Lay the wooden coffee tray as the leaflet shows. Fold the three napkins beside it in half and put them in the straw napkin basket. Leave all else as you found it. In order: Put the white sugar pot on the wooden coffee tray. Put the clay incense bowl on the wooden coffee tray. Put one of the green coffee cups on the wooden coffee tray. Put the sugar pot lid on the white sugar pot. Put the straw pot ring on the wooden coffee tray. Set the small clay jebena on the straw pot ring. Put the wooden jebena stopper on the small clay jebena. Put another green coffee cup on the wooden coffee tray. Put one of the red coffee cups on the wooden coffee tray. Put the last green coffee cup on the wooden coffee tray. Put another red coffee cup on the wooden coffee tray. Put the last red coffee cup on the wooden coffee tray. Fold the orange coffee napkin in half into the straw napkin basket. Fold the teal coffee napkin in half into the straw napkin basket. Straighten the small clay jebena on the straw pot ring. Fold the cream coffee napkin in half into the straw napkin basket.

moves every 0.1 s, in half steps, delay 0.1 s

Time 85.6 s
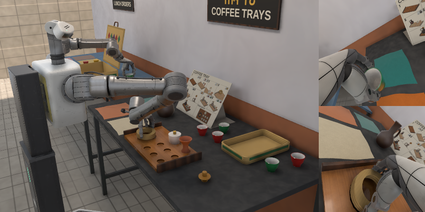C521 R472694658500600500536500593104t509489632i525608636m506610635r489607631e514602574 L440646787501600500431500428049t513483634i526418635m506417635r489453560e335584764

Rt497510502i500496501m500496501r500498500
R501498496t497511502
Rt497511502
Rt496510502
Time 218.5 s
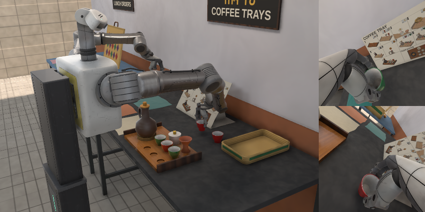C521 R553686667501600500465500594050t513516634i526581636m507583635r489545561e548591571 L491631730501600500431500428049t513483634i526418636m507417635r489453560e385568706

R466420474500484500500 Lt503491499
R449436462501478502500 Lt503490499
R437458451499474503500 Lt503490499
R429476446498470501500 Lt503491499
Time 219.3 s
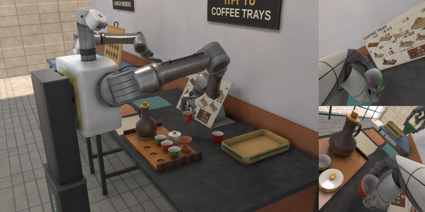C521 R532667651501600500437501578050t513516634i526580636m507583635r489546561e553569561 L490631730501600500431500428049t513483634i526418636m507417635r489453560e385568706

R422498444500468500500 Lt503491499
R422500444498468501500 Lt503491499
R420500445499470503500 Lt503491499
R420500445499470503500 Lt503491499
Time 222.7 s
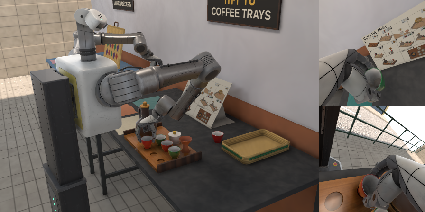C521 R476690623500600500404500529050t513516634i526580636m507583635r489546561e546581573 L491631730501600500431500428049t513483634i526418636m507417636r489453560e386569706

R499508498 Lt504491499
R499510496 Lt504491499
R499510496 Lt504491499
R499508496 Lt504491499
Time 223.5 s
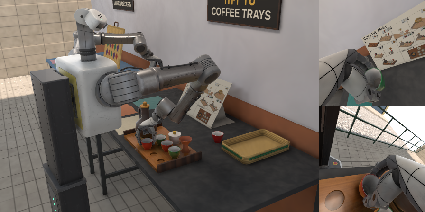C521 R476693623500600500404500529049t513516634i526580635m507582635r489546561e546585574 L490631729501600500431501428049t513483634i526418636m507417636r489453560e386568706

Lt504491499
R499498498 Lt504491499
Lt504491499
Lt504491499
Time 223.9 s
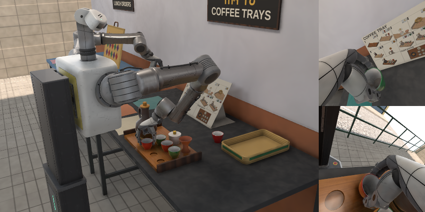C521 R476693623500600500404500529049t513516634i526580635m507582635r489546561e546585574 L490631730501600500431500428049t513483634i526418636m507417636r489453560e386569706

Lt504491499
Rt500505499i499497499m501498499 Lt504491499
Rt500501500i500499500m500499500 Lt504491499
Rt500499500i500501500m500501500 Lt504491499
Lt504491499
Rt500499500i500501500m500502500 Lt504491499
Ri500501500 Lt504491500
Rt499496500i500504500m500504500 Lt504491500
Rt499494500i500510500m500508500r500498504 Lt504491499
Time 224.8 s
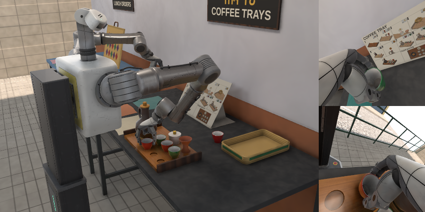C521 R476693623500600500404500529053t513514634i526582635m507584635r489546561e546585574 L490631730501600500431500428049t513483634i526418636m507417636r489453560e386569706

Rt499491500i500512500m500510500r500497507 Lt504491499
Ri500511500m500509500r500497507 Lt504491499
Rt499497500r500499506 Lt504491499
Rr500500504 Lt504491499
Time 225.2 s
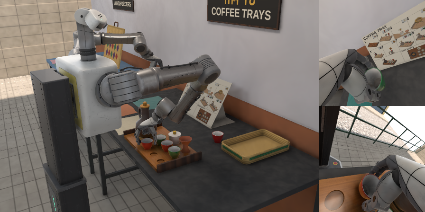C521 R476693623500600500404500529072t511506634i526594636m507594635r489543567e546585574 L490631730501600500431500428049t513483634i526418636m507417636r489453560e386569706

Rm500501500 Lt504491499
Lt504491499
Rr500500501 Lt504491499
Lt504491499
Lt504491499
R499494496 Lt504491499
R499480496 Lt504491500
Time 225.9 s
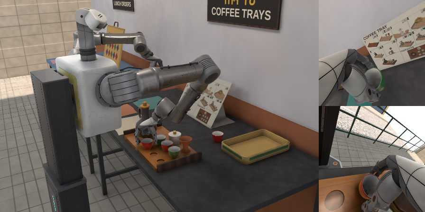C521 R476693623500600500404500529075t511505634i526597636m507596635r489543571e546585574 L490631730501600500431500428049t513483634i526418636m507417636r489453560e386569706

R499460496 Lt504491500
R499438498 Lt504491499m500505498
R501422497 Lt504491499
R506410500501502502500 Lt504491499
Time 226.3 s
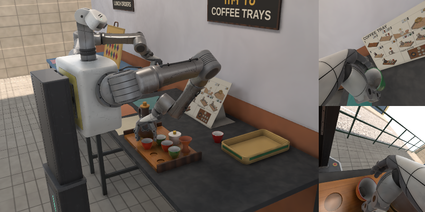C521 R476686623501600500404501529075t511505634i526597636m507596635r489543571e546578573 L491631730501600500431500428049t513483634i526418636m507417636r489453560e386569706

R520418502501510502500 Lt504491499
R546446506500520500500 Lt504491499
R569474511500528500500 Lt504491499
R581494515500534500500 Lt504491499
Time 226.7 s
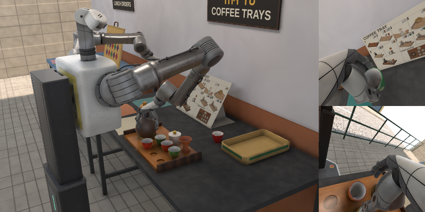C521 R481670624500600500407500536075t511505634i526597636m507596635r489543571e548564567 L490631730501600500431501428049t513483634i526418636m507418635r489453560e386569706

R581502515500534500500 Lt504491499
R578504514500534500500 Lt504491499
R578504514502534499500 Lt504491499
R578504514502534499500 Lt504491500
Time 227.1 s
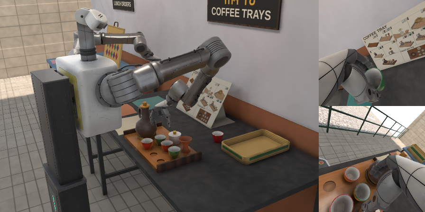C521 R498670627500600500418500557075t511505634i526597636m507596635r489543571e553564558 L491631730501600500431500428049t513483634i526418636m507418635r489453560e386569706

R579502516500534500500 Lt504491500
R579502516499534498500 Lt504491499
R578502514501534497500 Lt504490499
R578502514502534499500 Lt504490499
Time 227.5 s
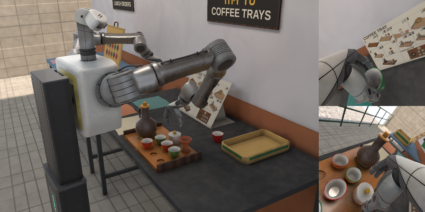C521 R515671631500600500435500576075t511505634i526597636m507596635r489543571e556565551 L491631729501600500431501428049t513483634i526418636m507418635r489453560e386568706

R578504514500534500500 Lt504491499
R580504513501532497500 Lt504491499
R578502514501532497500 Lt504491499
R577502516502534499500 Lt504491499
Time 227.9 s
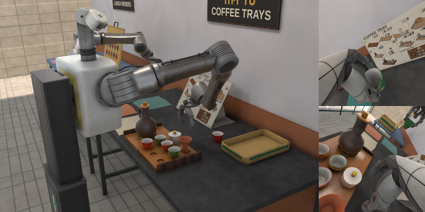C521 R532672635500600500455500589075t511505634i526597636m507596635r489543571e558566547 L491631729501600500431500428049t513483634i526418636m507418635r489453560e386568706

R577502516502534499500 Lt504491499
R578502514500534500500 Lt504491499
R580502513499534498500 Lt504491500
R578502514501534497500 Lt504491500
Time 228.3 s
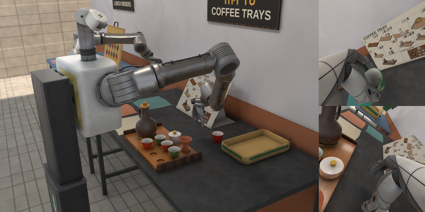C521 R549673639499600500479500598075t511505634i526597636m507596635r489543571e559568546 L490631730501600500431501428049t513483634i526418636m507418635r489453560e385568706

R574502513501532497500 Lt504491500
R563502511501528497500 Lt504490499m500504499
R552500510501522497500 Lt504490499
R538500506500516500500 Lt504490499
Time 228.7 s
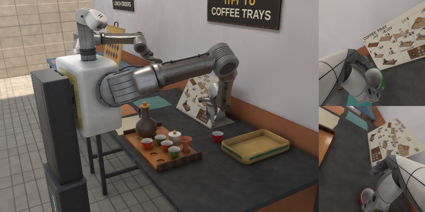C521 R564674642500600500502500600075t511505634i526597636m507596635r489543571e558568548 L491631730501600500431500428049t513483634i526418636m507418635r489453560e385568706

R524500502500510500500 Lt504491499i499505499
Lt504491499
R501498497 Lt504491499
Lt504491499
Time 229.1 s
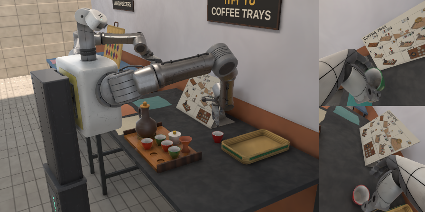C521 R570674643500600500510500600075t511505634i526597636m507596635r489543571e557569550 L491631730501600500431500428049t513483634i525418636m507417635r489453560e385568706

Lt504491499
R499502498t499496500i500503500m500504500 Lt504491499
R501512497i500504500 Lt504491499
R504524499 Lt504491499
R508536499502502499500 Lt504491499
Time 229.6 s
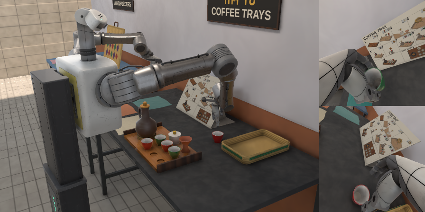C521 R570675643500600500510500600081t511502634i526599636m507599635r489543571e558570550 L490631730501600500431501428049t513483634i525418635m507417635r489453560e385568706

R510548499 Lt504491499
R509558497 Lt504491499
R504558499500500500500 Lt504491499
R501552497 Lt504491499
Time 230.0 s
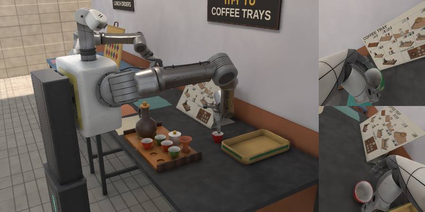C521 R573685644500600500511500599083t510501634i526601636m507600635r489543571e558580551 L491631730501600500431500428049t513483634i525418635m507417635r489453560e385568706

R499540496 Lt504491499
R499530496 Lt504491499
R499518498 Lt504491499
R499508496 Lt504491499
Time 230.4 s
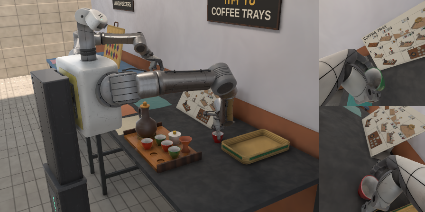C521 R573695644500600500511500599083t510501634i526601636m507600635r489543571e558589551 L490631730501600500431500428049t513483634i525418635m507417635r489453560e385568706

Lt504491499
Lt504491499
Lt504491499
Rt500501500i500498500m500497500 Lt504491500
Rt500503500i500496500m500495500 Lt504491500
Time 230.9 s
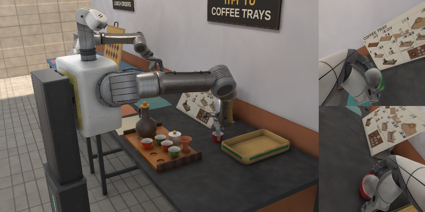C521 R573696644500600500511500599083t510501634i526601636m507600635r489543571e558591551 L490631730501600500431500428049t513483633i525418635m507417635r489453560e385568706

Ri500496500m500495500 Lt504491499
Rt501503500i500495500m500495500 Lt504491499
Rt500503500i500495500m500495500 Lt504491499
Rt501503500i500495500m500495500 Lt504491499
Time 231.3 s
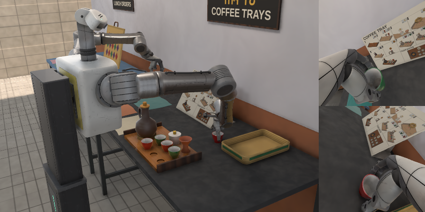C521 R573696644500600500511500599074t511504634i526595636m507594635r489543571e558591551 L490631730501600500431500428049t513483634i525418635m507417635r489453560e385568706

Rt501503500i500495500m500495500 Lt504491499
Rt501503500i500495500m500495500 Lt504491499
Rt501503500i500495500m500495500 Lt504491499
Rt501504500i500495500m500495500 Lt504491499
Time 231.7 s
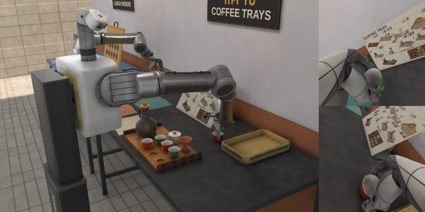C521 R573696644500600500511500599064t512508634i526589636m507588635r489543571e558590551 L490631730501600500431500428049t513483634i525418635m507417635r489453560e385568706

Rt501504500i500495500m500495500 Lt504491499
Rt501504500i500495500m500495500 Lt503491499
Rt501504500i500495500m500495500 Lt503491500
Rt501505500i500495500m500495500 Lt503491500
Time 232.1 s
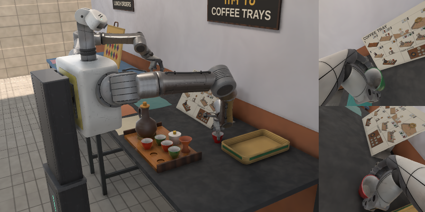C521 R573696644500600500511500599054t512512634i526583636m507582635r489543571e558590551 L490631730501600500431500428049t513483634i525418635m507417635r489453560e385568706

Rt500501500i500494500m500501500 Lt503491499
Rt500502500i499499500m500499500 Lt504491499
Rt500507499i499498499m500497499r500500499 Lt504491499
Rt501511499i499497499m500495499r500500497 Lt503491499
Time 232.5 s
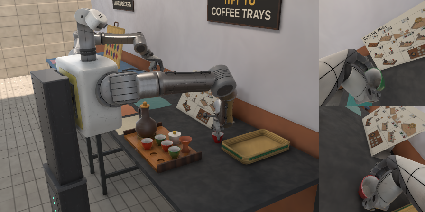C521 R573696644500600500511500599052t512512634i526580636m507581636r489543571e558590551 L490631730501600500431500428049t513483634i525418635m507417635r489453560e385568706

Rt501510499i500496499 Lt503491499
R499498498t500510500i500494500m500494499r500500497 Lt503491499
Rt500509500r500500497 Lt503491499
Rt500509499i499494499r500500497 Lt503491499
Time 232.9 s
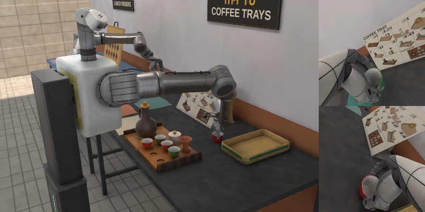C521 R573696644500600500511500599050t513514634i526580636m507581636r489543568e558591551 L491631730501600500431500428049t513483634i525418635m507417635r489453560e385568706

Rt500510499i499495499r500500497 Lt503491499
Rt500510499m500495499r500501497 Lt503491499
Rt500510499r500501497 Lt503491499
Rt500510499r500501497 L501496491t503491499
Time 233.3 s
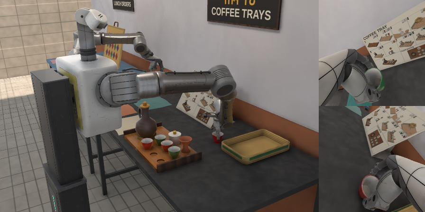C521 R573696644500600500511500599050t512513634i526579636m507580636r489544564e558591551 L490631730501600500431500428049t513483634i525418635m507417635r489453560e385568706

Rt500510499 L505498477t503491499
Rt500510499r500501498 L511498458500498500500t503491499
Rt500510499 L518498441500496500500t503491499
Rt500510499r500502499 L523498425500494500500t503491499
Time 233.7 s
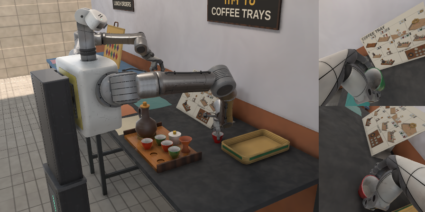C521 R573696644500600500511500599050t512513634i526579636m507580636r489545561e558591551 L492631724501600500431500427049t513483634i525418635m507417635r489453560e387569707

Rt500510499 L526500413500494500500t503491499
Rt500510499 L528500408501494502500t503491500m500504500
Rt500510499 L530500406501496502500t503491500
Rt500510499 L531500405500496500500t503491499
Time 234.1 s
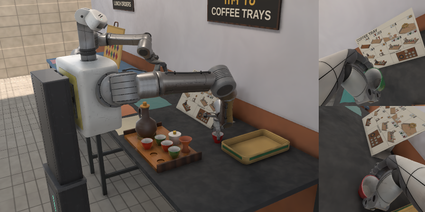C521 R573696644500600500511500599050t513513634i526579636m507580636r489547560e558591551 L498632707500600500435501424049t513483634i525418635m507417635r489453560e395569708

Rt500510499 L529500404500494500500t503491499
Rt500510499 L529500404500494500500t503491499
Rt500510499 L530500406501494502500t503491499e585506497
Rt500510499i500496499 L530500406499494503500t503491499e594504490
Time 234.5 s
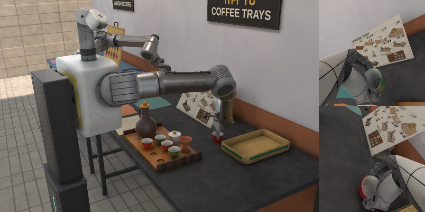C521 R573696644500600500511500599050t513513634i526579636m507580636r489547560e558591551 L504632687501600500438501422049t513483634i525418635m507417636r489453560e409571708

Rt500510499 L530500406t503491499
Rt500510499 L527502404500496500500t503491499
Rt500510500 L523504404500494500500t503491499
Rt500510500 L516508404500492500500t503491499
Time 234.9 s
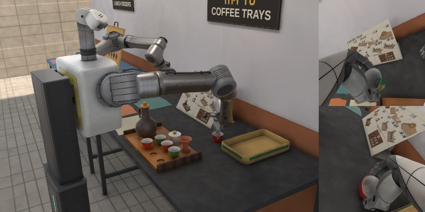C521 R573696644500600500511500599050t513514634i526580635m507580636r489547560e558590551 L510633668500600500441500419049t513483634i525418635m507417636r489453560e428572706

Rt500510500 L508514404500490500500t503491499
Rt500510499 L496520406500490500500t503491500m500505499e591510457
Rt500510499 L484526408499490503500t503491500e585486452
Rt500510499 L473532412499490503500t503491499e580464448
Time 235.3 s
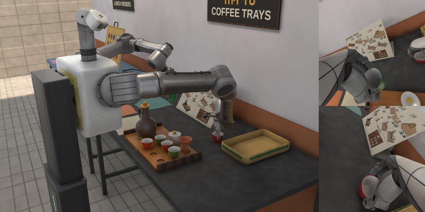C521 R573696644500600500511500599050t513514634i526580635m507580636r489547560e558590551 L511637648501600500447501415049t513483634i525418635m507417636r489453560e448575698

Rt500510499 L462536418500488500500t503491499e576454443
Rt500510499 L455538422500486500500t503491499e575458435
Rt500510499 L452538427500486500500t503491499e574462431
Rt500510499 L451542428499486503500t503491499e576466418
